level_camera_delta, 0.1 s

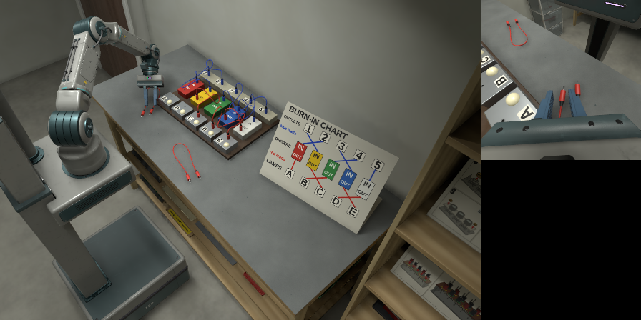R -405 1123 1317, 2 64 -77, -100 0 -2, 28. Base. Camera 1164, -1 75 66, 100 1 0

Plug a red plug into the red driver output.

R499519492501499501500 B500500500
